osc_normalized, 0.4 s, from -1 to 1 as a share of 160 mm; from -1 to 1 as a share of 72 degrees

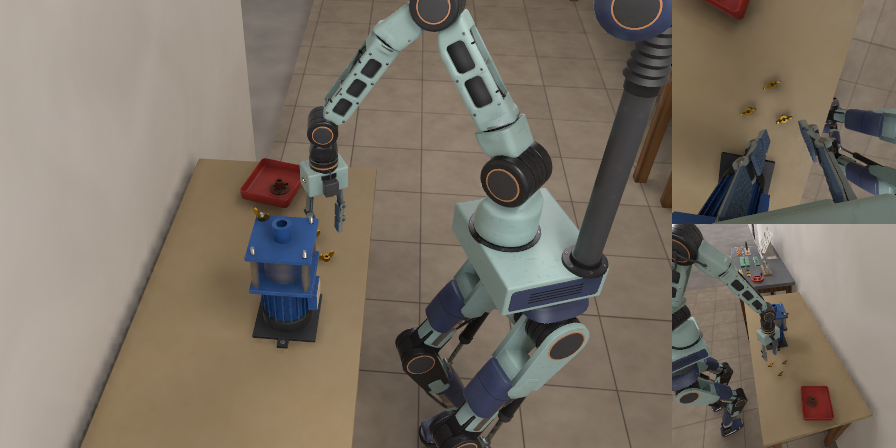R 362 -231 109, -1 0 -100, -99 -13 1, 53. Base. Camera 649 969 1212, -19 -72 -66, -97 25 0

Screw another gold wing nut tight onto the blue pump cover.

[0.000, 0.003, -0.283, -0.003, -0.001, 0.043, 0.23, 0.000, 0.000, 0.000]
